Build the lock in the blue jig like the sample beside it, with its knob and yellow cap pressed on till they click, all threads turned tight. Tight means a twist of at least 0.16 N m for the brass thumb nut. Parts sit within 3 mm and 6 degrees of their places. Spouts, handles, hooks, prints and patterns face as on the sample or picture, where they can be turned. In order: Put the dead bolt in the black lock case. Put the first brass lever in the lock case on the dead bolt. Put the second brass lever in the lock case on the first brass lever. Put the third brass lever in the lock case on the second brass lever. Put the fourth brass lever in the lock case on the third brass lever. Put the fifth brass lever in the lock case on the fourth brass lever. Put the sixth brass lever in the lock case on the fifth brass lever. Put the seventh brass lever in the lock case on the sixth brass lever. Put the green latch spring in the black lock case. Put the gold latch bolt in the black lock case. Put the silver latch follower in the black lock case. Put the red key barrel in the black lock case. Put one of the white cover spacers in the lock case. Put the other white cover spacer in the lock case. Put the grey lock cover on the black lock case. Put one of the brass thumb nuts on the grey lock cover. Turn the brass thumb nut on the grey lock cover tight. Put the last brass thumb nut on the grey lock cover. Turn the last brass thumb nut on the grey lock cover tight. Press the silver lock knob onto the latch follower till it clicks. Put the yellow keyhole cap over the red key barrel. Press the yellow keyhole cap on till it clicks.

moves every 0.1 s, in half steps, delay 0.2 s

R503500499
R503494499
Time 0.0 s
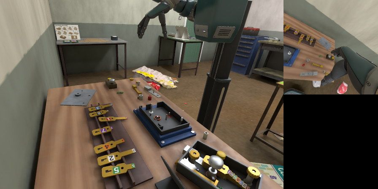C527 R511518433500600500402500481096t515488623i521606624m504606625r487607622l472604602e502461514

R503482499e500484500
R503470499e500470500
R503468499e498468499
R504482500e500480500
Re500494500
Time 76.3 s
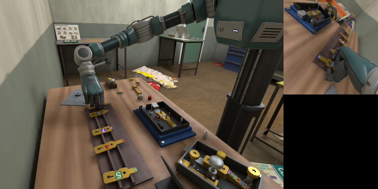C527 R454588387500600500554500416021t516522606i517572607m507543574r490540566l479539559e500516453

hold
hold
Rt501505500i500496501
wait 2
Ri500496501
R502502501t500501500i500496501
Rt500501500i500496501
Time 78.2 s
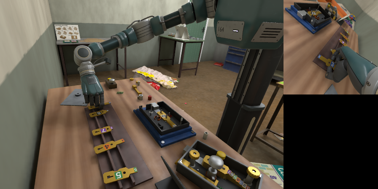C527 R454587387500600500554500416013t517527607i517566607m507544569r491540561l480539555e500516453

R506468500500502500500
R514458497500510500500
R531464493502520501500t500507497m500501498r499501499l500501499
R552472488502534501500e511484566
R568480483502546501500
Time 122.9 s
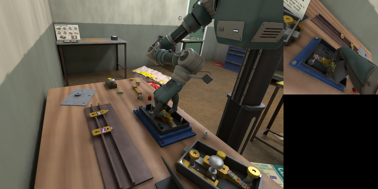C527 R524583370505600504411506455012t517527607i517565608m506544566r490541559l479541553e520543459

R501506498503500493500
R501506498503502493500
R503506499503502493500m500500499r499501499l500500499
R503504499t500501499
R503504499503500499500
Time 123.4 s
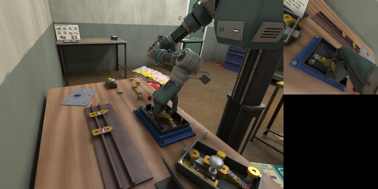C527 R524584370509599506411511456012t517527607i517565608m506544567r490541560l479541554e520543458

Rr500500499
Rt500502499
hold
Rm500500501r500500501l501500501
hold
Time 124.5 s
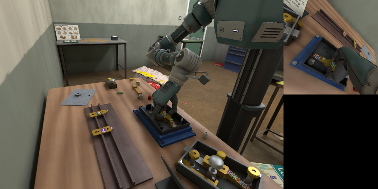C527 R524585370512599508411515456012t517527607i518564607m506544567r490542559l479540554e520543457

Rt500496500i500504500
Rt499494501i499504500
Rt499494501
hold
Rt500496500
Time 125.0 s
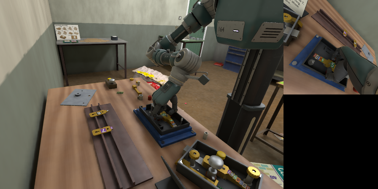C527 R524585370513599508411515457017t517524607i517569607m506544566r490542558l478540553e520543457

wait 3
Rt500498501
hold
R504500500
R504484501
R500466500499498502500t501499501
R485458499499490502500t501502500m500500502r500500502l500500502e476476506
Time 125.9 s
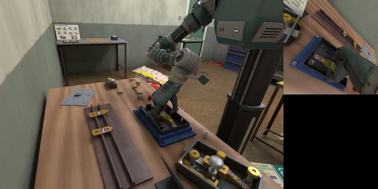C527 R524584370513599508411515457022t516520607i517570607m506544566r490542558l478540553e520543457

R470466499499478502500t500503499i500501500m500499505r500500503l500500503e469464518
R449476500499460504500t500503499m500500506r500500504e465448540
R432484499497446503500m500500506l500500503e467440554
R418490501497438503500r500500502e469432559
R414494501495434502500r500500502e473432554
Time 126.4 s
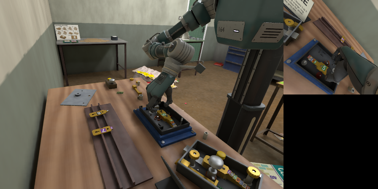C527 R516577370509599510421513440020t517522607i517571607m506544571r490542562l478540556e514537460

R411494502492432503500m500500501l500500501
R411496502493432502500
R411498502493432502500r500499501l501500501
R409500502493434502500
R411502502493434502500r500499501
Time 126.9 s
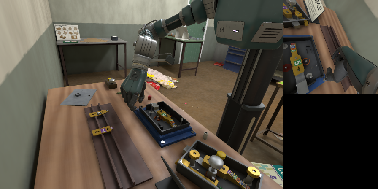C527 R496575371502600509462510408020t517523607i517571607m506544574r490542564l478540558e507520472

R413502503494436500500r500499501l500499501
R414504501492434499500
R414504501493434497500
R425504501494438498500
R436504499496448499500
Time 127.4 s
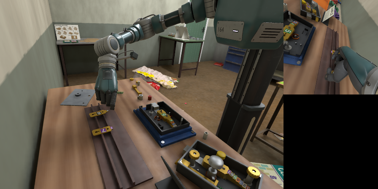C527 R471576372498600503522504403020t517522607i517571607m506544574r490540566l478539559e502513466

R457518501496464500500
R477532500497478501500
R493534502
R498522499
R502512501
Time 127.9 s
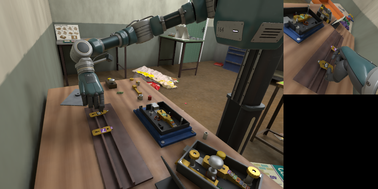C527 R458581372500600500554500416020t517522607i517571607m506544574r490540566l478539559e499516448

hold
R503500499
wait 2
R503512499
R503524499
R503528499501498498500
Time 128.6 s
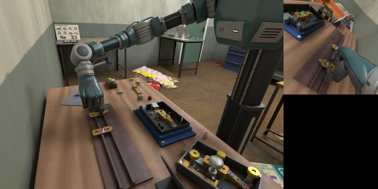C527 R458583372499600500554500416020t517522607i517571607m506544574r490540566l478539559e499517446

R503520499
hold
hold
hold
hold
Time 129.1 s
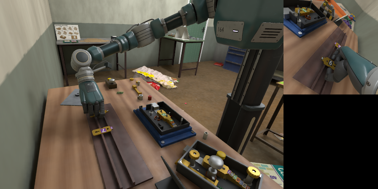C527 R458588372500600500555500416020t517522607i517571607m506544574r490540566l478539559e500519443

hold
Rt500505500i500495501
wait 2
Ri501494500
Rt500499499i500498498
R503500499t500501498i501495497m500500498r500500498l501500499
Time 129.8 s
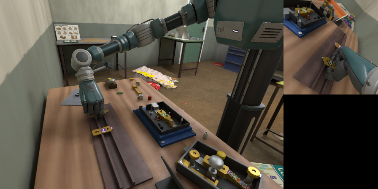C527 R458588372500600500555500416014t517526607i517567609m506544574r490540566l478539559e500519443

Rt501505497i501494496m500500497r500500497l501500497
Rt501506498i501495498m500500497
Rt501507498i501494498m500500497r500500497
Rt500506499m500500497r500500497l501501498
Ri501493498m500500497l501501498
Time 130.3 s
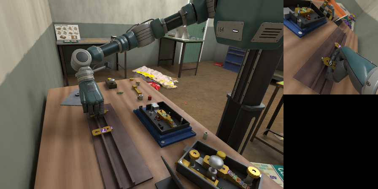C527 R458588372500600500555500416012t517527605i518565607m506544571r490540563l479539557e500519443

Rm500500497r500500497l500501498
hold
R503500497m500500497r500501497l500500498
R505484498
R507468498500502500500m500500497l500501498
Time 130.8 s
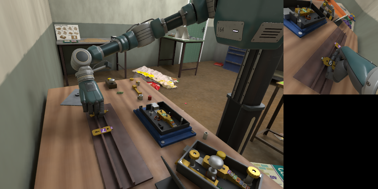C527 R458588372500600500555500416012t517528606i518565607m506544567r490540559l479540554e500519443

R513460499500510500500e495482535
R526464499502520501500t500502498i500497499m500501499r499502499
R547474501502534501500m500500501r499501501l500500501
R566482502502546501500m500500503
R579486500502556501500
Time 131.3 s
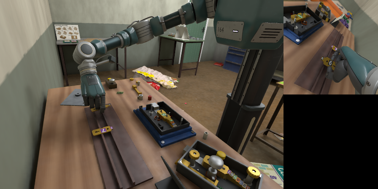C527 R461581372500600501547501412012t517528607i518564607m506544564r490542557l478541552e499516450

R586484499503562499500r500500502l501499501
R589484498503564499500
R587484497501562498500
R587486497501562496500
R589488498501564496500
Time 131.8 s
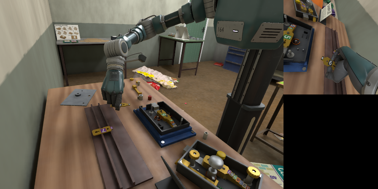C527 R481577373500600503498503400012t517528607i518565608m506544566r490542560l479540554e504514470

R589488498503566497500
R587486497503564499500
R579488496501560498500
R572490498501556498500
R556494500501546498500
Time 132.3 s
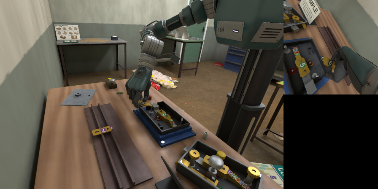C527 R502574372504600503447504415012t517528607i518565608m506544566r490542560l479540554e510521475

R541494499501532498500
R529498498502522501500e503518480
R524502499502518501500e503514482
R535508498503522499500
R546512498501530498500
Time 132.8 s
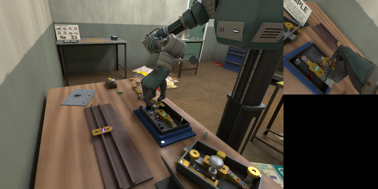C527 R513573373505600501423505436012t517528607i518565608m506544566r490542560l479540554e513531470

R546520498501530498500
R535528498501524498500
R520530499500514500500
R509524499
R501512498
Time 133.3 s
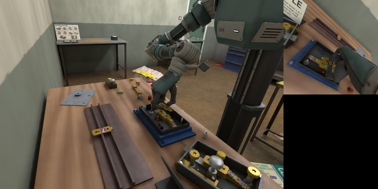C527 R522577372507600500412506453012t517528607i518565608m506544566r490542560l479540554e518540464

hold
hold
hold
hold
R504504500511498504500
R505508498519496507500
